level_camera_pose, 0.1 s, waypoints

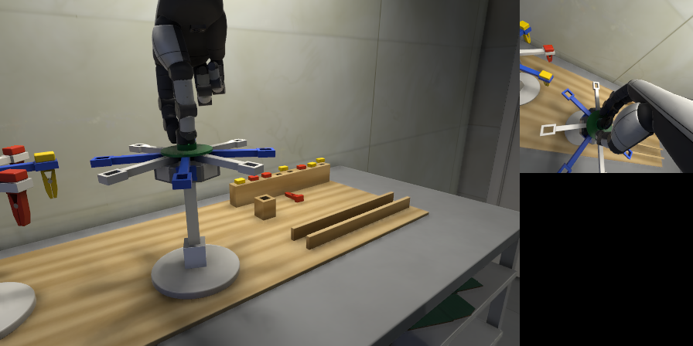R -115 72 486, 9 98 -20, -34 22 91, 37, tips 21 38 176, 34 96 178, 9 96 178, -14 59 91, -30 55 84. Base. Camera 329, 0 29 96, 100 2 0
R471518372509598480466522591037t500500500i500500500m500500500r500500500l500500500 B500500500

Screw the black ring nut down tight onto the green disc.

R471518372513598483439521577037r500499502l501500500 B500501500
